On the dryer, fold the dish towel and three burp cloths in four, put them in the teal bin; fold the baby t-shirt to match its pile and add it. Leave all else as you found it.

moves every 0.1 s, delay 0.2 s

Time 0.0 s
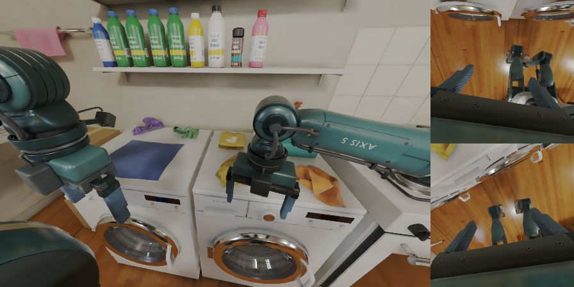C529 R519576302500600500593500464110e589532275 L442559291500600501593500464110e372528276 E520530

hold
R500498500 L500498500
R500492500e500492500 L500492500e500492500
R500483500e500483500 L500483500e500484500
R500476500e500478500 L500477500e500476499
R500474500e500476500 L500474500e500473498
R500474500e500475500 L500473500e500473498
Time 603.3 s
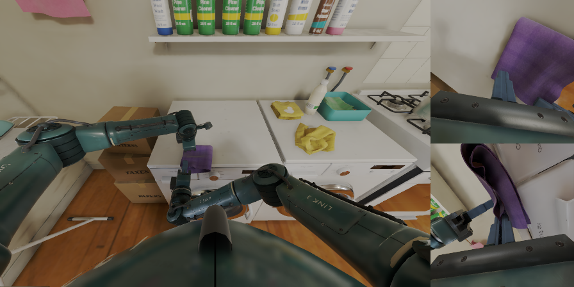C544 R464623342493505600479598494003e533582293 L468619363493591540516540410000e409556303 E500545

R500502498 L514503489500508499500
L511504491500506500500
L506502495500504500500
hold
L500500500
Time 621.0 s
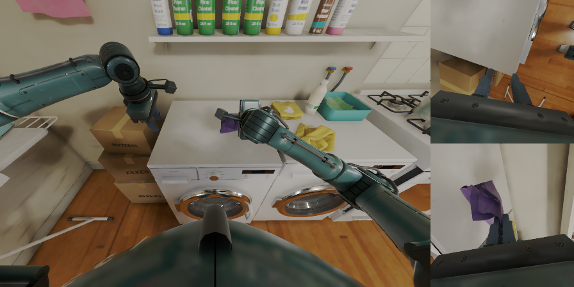C544 R520574358500547588500412547004e585580288 L446575348500595531500531405036e385535289 E500545

hold
hold
hold
hold
hold
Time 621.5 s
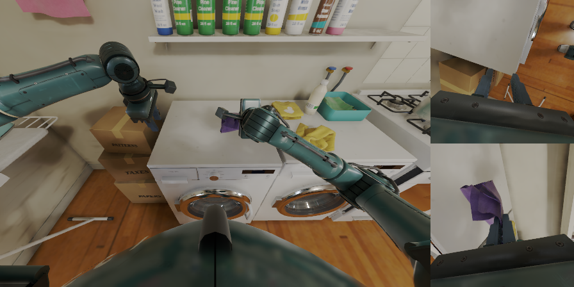C544 R521574358501547588500412547004e585580288 L446575348500595531500531405036e385535289 E500545

L500500499
hold
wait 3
B500498500
B501494500
B502490500
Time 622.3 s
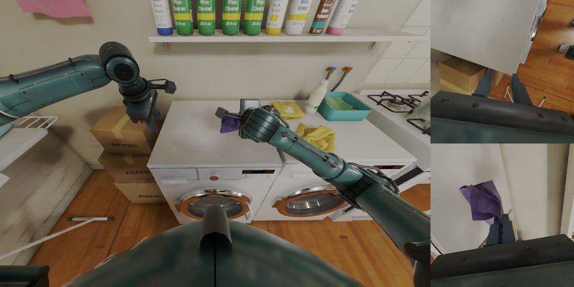C544 R521574358501547588500412547004e585580288 L446575348500595531500531405036e385535289 E500545

B504485501
B505481501
B505477501
B505474501
B506471501
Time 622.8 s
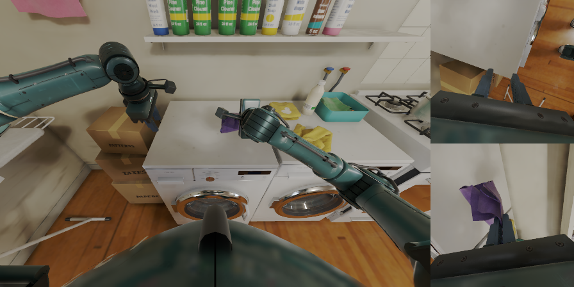C544 R521574358501547588500412547004e586580288 L446575348500595531500531405036e385535289 E500545

B508468501
B508465501
B508463501
B508462502
B509462502
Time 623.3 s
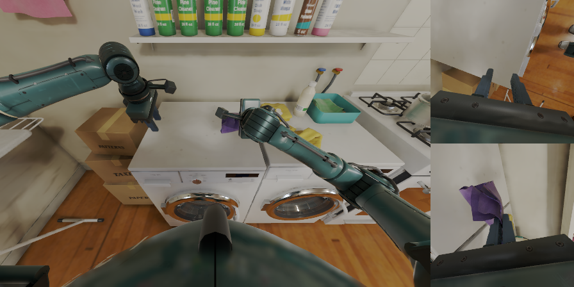C544 R521574358501547588500412547004e585580288 L446575348500595531500531405036e385535289 E500545

B509461501
L500500500 B509461501
B508462501
B508464502
B508466502
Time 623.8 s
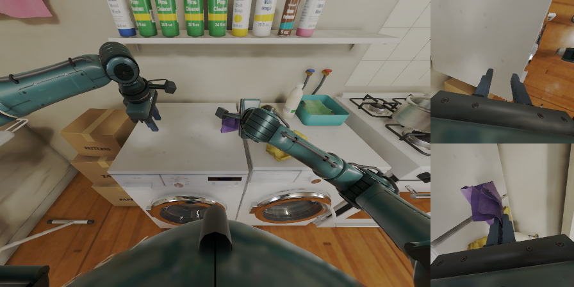C544 R521574358501547588500412547004e585580288 L446575348500595531500531405036e385535289 E500545

B507468501
B507470501
B506473501
B505477501
B504481500
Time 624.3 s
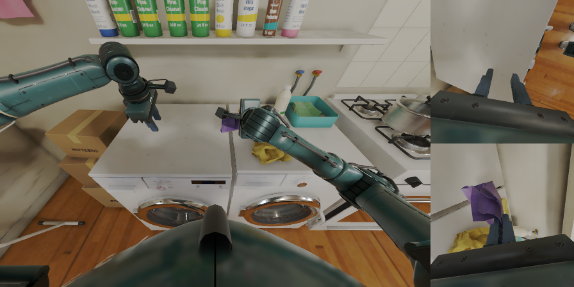C544 R521574358501547588500412547004e585580288 L446575348500595531500531405036e385535289 E500545

B503485500
B503489501
B502493501
hold
B500497500
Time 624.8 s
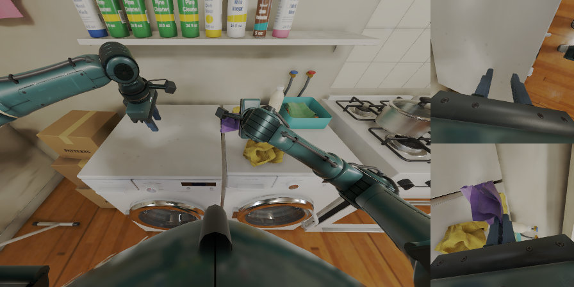C544 R521574358500547588500412547004e585580288 L446575348500595531500531405036e385534289 E500545

B502493500
B503487500
B505483500
B506479500
B507475500
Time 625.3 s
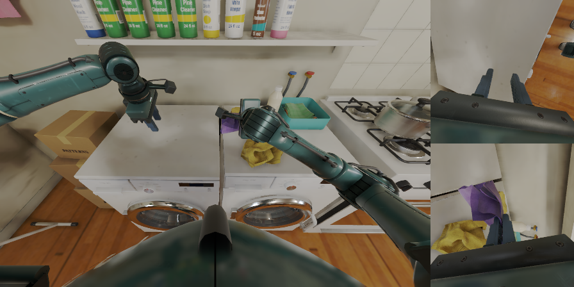C544 R521574358501547588500412547004e586580288 L446575348500595531500531405036e385535289 E500545

B508471500
B509468500
B510466499
B510464499
B510462500
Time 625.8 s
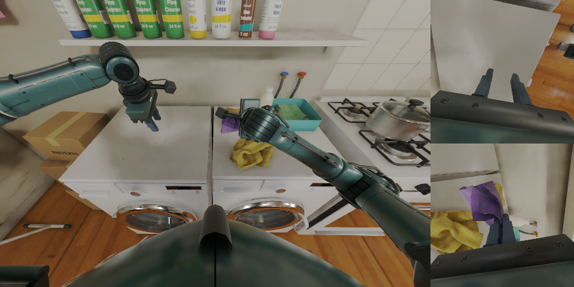C544 R521574358501547588500412547004e587580289 L446575348500595531500531405036e387535290 E500545

B511461501
B511462500
B511462500
B510463500
B510464500
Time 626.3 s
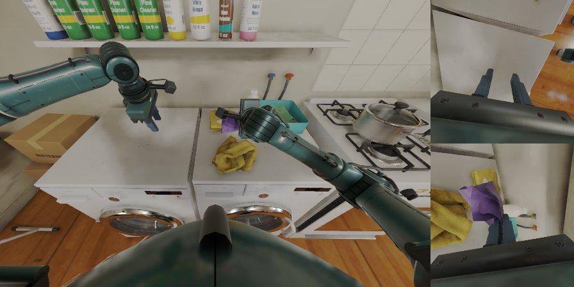C544 R521574358500547588500412547004e585580288 L446575348500595531500531405036e385535289 E500545

B509466500
B509469500
B508473500
B507476500
B505480500
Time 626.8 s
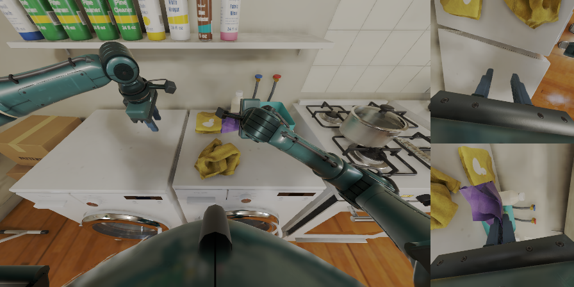C544 R521574358500547588500412547004e585580288 L446575348500595531500531405036e385534289 E500545

B504484500
B503488500
B502493500
hold
hold
